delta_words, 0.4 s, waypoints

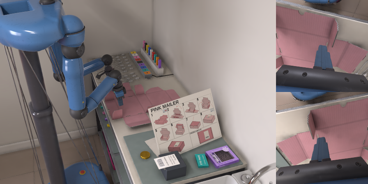R -136 1132 1628, 9 99 12, -31 -8 95, 0. L -193 1133 1808, 14 99 -4, -31 8 95, 0. Base. Camera 1238, -1 54 84, 100 2 0

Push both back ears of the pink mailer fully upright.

R right 149 down 4 near 17 tipaway 12 tipleft 3 open 1 L right 108 down 4 away 103 tipnear 12 tipright 4 B500500500
